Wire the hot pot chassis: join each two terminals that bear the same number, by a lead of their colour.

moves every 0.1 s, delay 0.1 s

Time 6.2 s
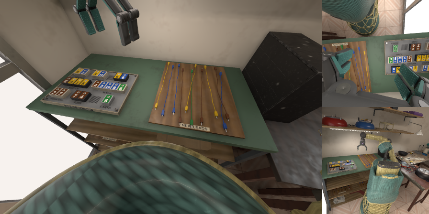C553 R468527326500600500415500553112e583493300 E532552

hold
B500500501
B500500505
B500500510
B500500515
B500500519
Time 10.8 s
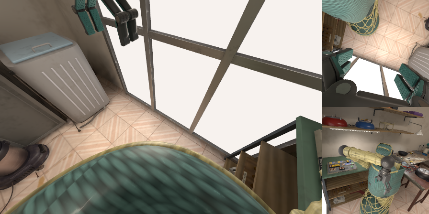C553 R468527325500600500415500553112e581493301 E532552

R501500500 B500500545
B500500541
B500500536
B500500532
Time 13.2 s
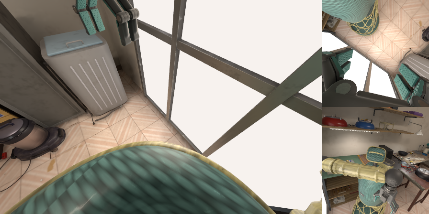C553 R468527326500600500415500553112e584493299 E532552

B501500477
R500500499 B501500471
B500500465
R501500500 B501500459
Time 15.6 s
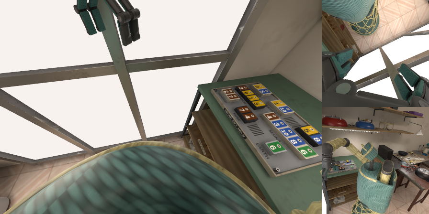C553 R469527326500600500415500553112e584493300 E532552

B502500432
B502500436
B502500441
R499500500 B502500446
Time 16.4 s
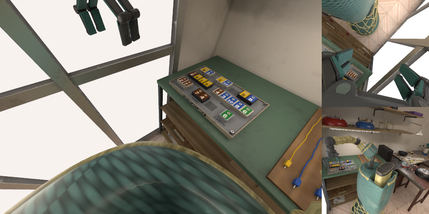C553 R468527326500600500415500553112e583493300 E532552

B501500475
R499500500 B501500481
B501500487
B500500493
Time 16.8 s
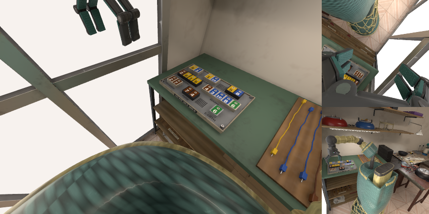C553 R468527326500600500415500553112e584493299 E532552

R499500500
hold
hold
hold
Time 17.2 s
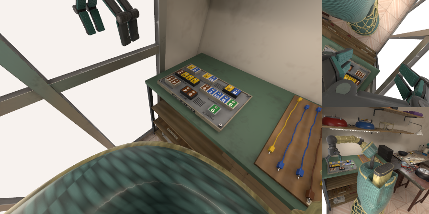C553 R468527326500600500415500553112e583493300 E532552

hold
hold
R501500500
R503500501500501500500
R505499502501503500500
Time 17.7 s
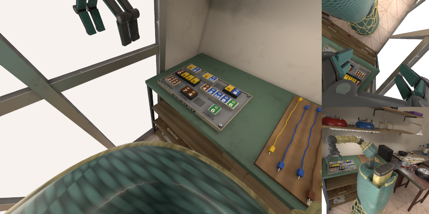C553 R468527326500600500415500553112e583493300 E532552

R508499502501504500500
R511499503501506500500
R514499504501507499500
R516499505502508499500e513500495
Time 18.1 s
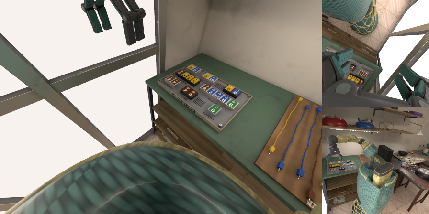C553 R473527327500600502420499559112e586492298 E532552

R519499505502509500500
R523499506502511500500
R525499506502512499500e518499489
R526499506502513499500e520500489
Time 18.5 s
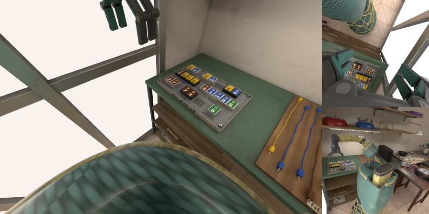C553 R482526329501600505430498571112e593492294 E532552

R529500507503514500500e522500487
R532499506503515500500e524499485
R534499505503516500500e525500484
R536500505503518500500e526500482
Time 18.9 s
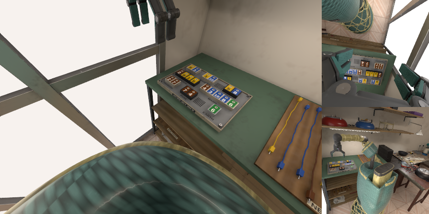C553 R495526332503600508447494585112e603492289 E532552

R538501505503519500500e527501480
R540501503503519500500e527501479
R541501502503520500500e528502477
R543502501503521500500e529503476
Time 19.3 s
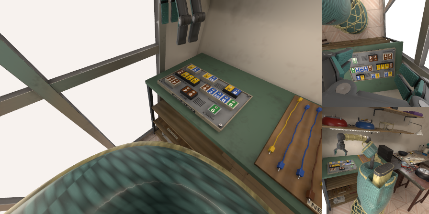C553 R512527334505599512474490596112e615493280 E532552

R545503500504521500500e529504474
R545504498504522501500e529505472
R546505496503522501500e529506471
R547506495503523501500e529507470
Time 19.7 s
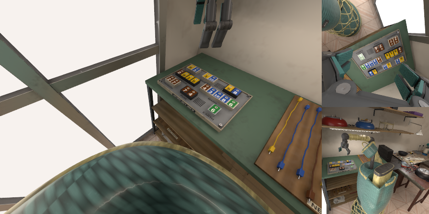C553 R532528333508599515508484598112e629495268 E532552

R547507494503523501500e528508469
R546508492503523501500e527509467
R546508490504524502500e527511466
R546509488504524502500e526512465
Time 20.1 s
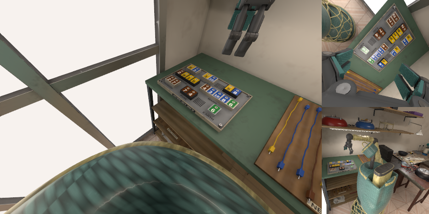C553 R553532330511598517542480588112e641499254 E532552

R545511486503524502500e524513465
R543512485503524502500e523514465
R542513484503523503500e522515464
R541514483503523503500e520515463
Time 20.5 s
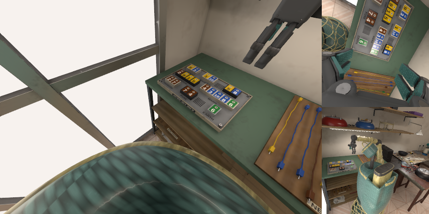C553 R573537324513598518572478565112e653505238 E532552

R540515482502523503500e518516464
R537515481502522503500e516517465
R535516480502522502500e515518465
R533517479502522502500e514519466
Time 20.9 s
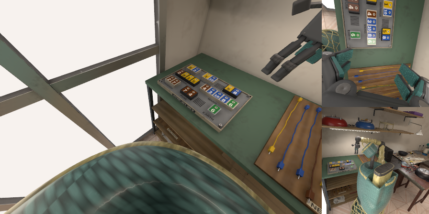C553 R591544315514598517592481535112e661513221 E532552

R531517479502521503500
R528517479502520503500
R526517479502520503500
R524517479502519503500
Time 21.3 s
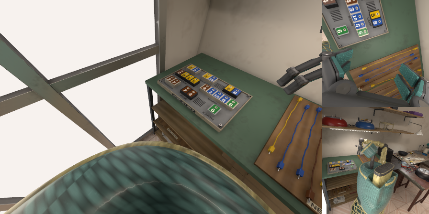C553 R604552306514598516599485503112e667521206 E532552

R522517479502518503500
R519516480502517503500
R517516481501516503500e504519476
R515516482501516502500e504519478
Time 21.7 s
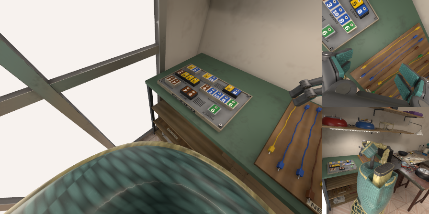C553 R614560297514598515597490476112e669529191 E532552

R514515483501515502500
R512514483501513502500
R510513485501512502500
R508512487501511502500
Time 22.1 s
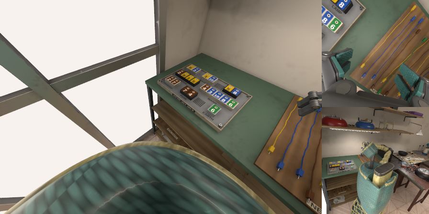C553 R620567289513598514589495455112e671538181 E532552

R507511488500510502500
R506509489500509502500
R505508490501508502500
R504507491501507501500
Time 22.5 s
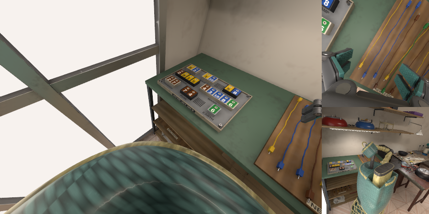C553 R623572284512598513581498442112e671543174 E532552

R503506493500505501500
R502504496500504501500
R501503497
R500502498500501500500
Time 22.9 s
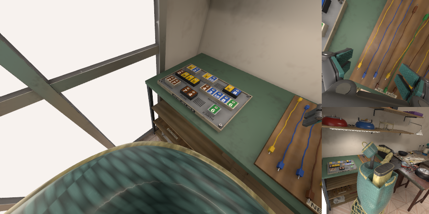C553 R625574281511598513576500436112e670547169 E532552

hold
hold
hold
R500496500e500496500
R500489500e500489500
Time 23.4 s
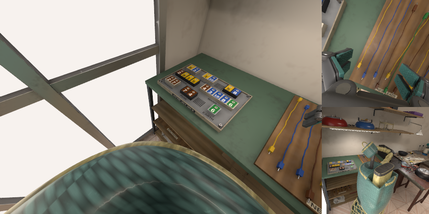C553 R625575280511598513576500435112e670547169 E532552

R499481500e500481500
R499475500e500477500
R499472500e500475501
R499473500e500476501
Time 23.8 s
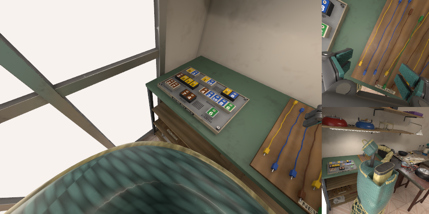C553 R625574280511598513576500435112e670547169 E532552

R499476500e500477501
R500482501e500479500
R500490501e500486499
hold
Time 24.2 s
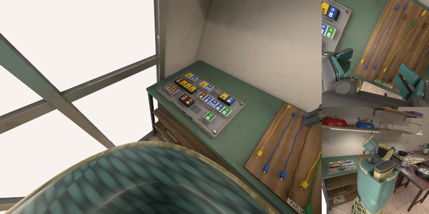C553 R625573280511598513576500435112e670547169 E532552

hold
hold
hold
R499499500
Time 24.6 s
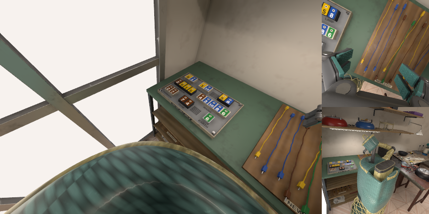C553 R625574280511598513576500435112e670547169 E532552

E492499
E470497
E438493
E406489
E381487
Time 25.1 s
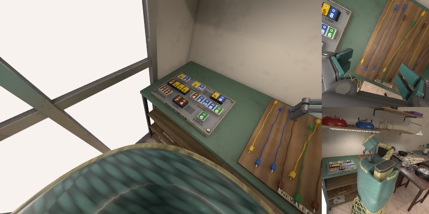C552 R618574294510598515583500444112e676547188 E525551

E368485
E370486
E387487
E417491
